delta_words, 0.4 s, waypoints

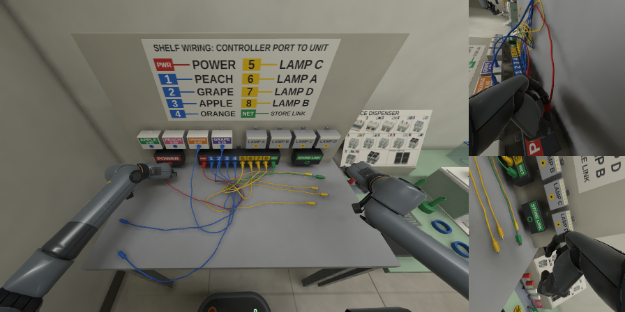R 458 480 356, 52 81 27, -24 -17 96, 16, tips 17 24 108, 26 69 109, 6 43 74, -13 40 66. L -317 571 481, -15 67 73, -99 -10 -12, 4, tips 17 -30 108, 25 -57 109, 6 -46 63, -14 -43 56. Base. Camera 621, 0 70 72, 100 0 0

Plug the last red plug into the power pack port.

R right 0 close 1t500500500m500500500r500500500 L up 1 away 9 tipaway 0 close 4t501491497i499511492m500500500r500500500 B500500500
